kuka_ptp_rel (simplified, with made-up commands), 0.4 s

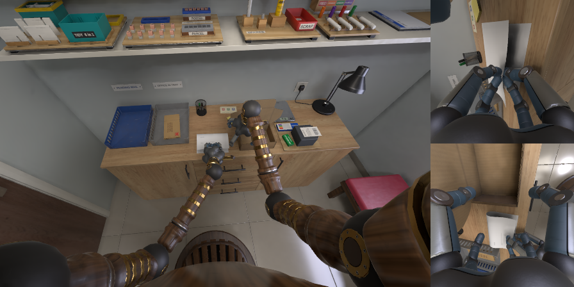R joints 15 18 -22 101 5 -103 -125, 708 -215 964, 26 0 -97, -67 72 -18, 150, tips 0 -85 179, 85 0 179, 0 85 179, -84 0 179. L joints -74 1 39 90 -42 -44 96, 696 -44 866, 85 -4 -52, -40 -69 -60, 5, tips 0 12 179, 13 -1 179, 0 -13 178, -13 0 178. Torso joints 521. Base. Head -5 55. Camera 107 -7 1755, 57 -5 -82, -9 -100 0

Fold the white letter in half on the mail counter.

R: PTP_REL {A1 -8.59, A2 6.34, A3 -2.00, A4 -8.81, A5 1.51, A6 -1.05, A7 11.25}
R: GRIP(150.2)
L: PTP_REL {A1 -0.56, A2 -1.19, A3 -1.08, A4 -2.96, A5 -6.81, A6 3.25, A7 8.25}
L: GRIP(0.0)
